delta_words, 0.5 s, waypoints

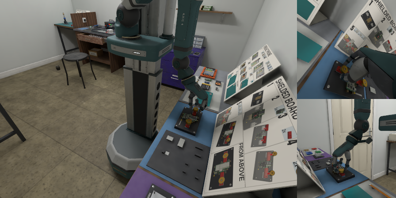R 250 435 544, 1 100 -1, 77 -1 -64, 16, tips 11 26 124, 20 69 125, 7 45 69. Base. Camera 483, 2 58 81, 100 -4 0

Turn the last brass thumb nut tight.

R right 0 tipaway 0 close 16t497517499i505482498m500500500
